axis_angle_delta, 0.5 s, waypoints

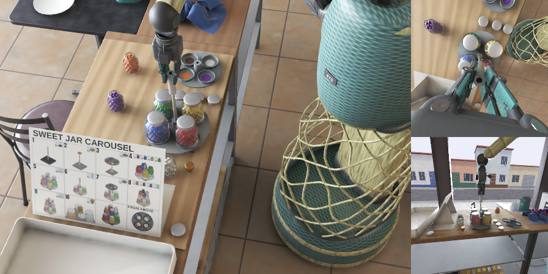R 643 -239 1100, 1 1 -100, -74 67 0, 19. Base. Camera 1120 879 2388, -28 -53 -80, -87 50 -3

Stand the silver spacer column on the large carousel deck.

position: 0.0 0.0 -2.3; rotation: -0.95 -0.28 0.11 0.1; gripper: 0.9
base: 0.0 0.0 0.0
